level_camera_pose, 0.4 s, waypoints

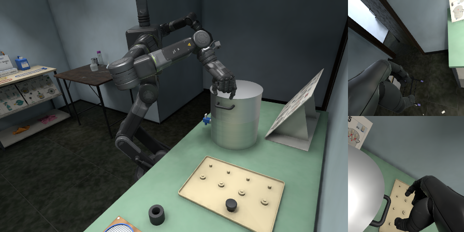R 170 336 765, 0 100 1, 73 1 -69, 35, tips 15 12 124, 15 81 125, 7 44 74, -10 40 66, -21 39 60. L 215 302 1595, 0 100 0, -100 0 -2, 26, tips 15 -26 124, 24 -67 125, 6 -67 125, -10 -41 66, -21 -39 60. Base. Camera 641, -4 48 88, 100 8 0
R542584441500600501573501431035t500500500i500500500m500500500r500500500l500500500 L554575649500600500400500498026t500500500i500500500m500500500r500500500l500500500 B500500500

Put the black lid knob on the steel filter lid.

R535609410500600500573501432035 Li500499500
